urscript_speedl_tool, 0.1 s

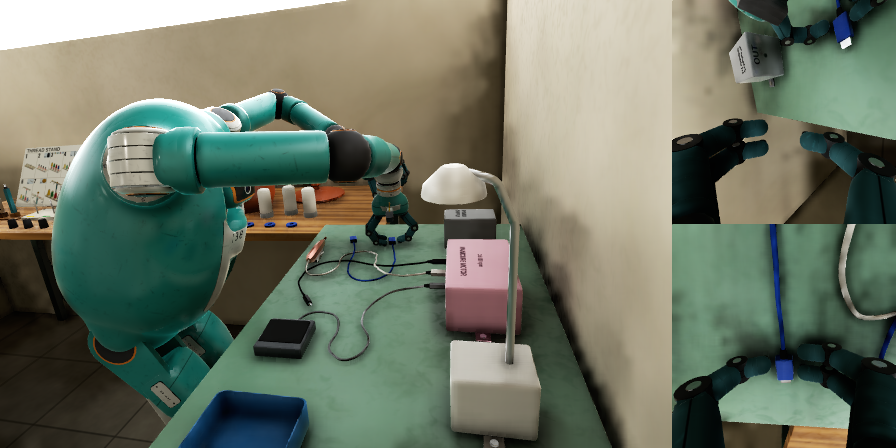R 107 430 1063, 2 98 17, -100 1 8, 25, tips 0 -21 129, 12 21 130, -12 21 130. L 150 320 1179, 71 64 -31, -54 77 34, 30, tips 0 24 130, 12 -23 130, -12 -23 130. Base. Camera 434, -3 32 95, 100 9 0

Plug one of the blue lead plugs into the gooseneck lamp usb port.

speedl(in_tool([0.002, -0.001, 0.003, 0.00, 0.00, 0.00]), a=5) # right
rq_move(203) # right
set_thumb([0.000, 0.000, 0.000]) # right
set_index([0.000, 0.000, 0.000]) # right
set_middle([0.000, 0.000, 0.000]) # right
speedl(in_tool([0.000, 0.000, 0.000, 0.00, 0.00, 0.00]), a=5) # left
rq_move(193) # left
set_thumb([0.000, 0.000, 0.000]) # left
set_index([0.000, 0.000, 0.000]) # left
set_middle([0.000, 0.000, 0.000]) # left
set_base([0.000, 0.000, 0.00])
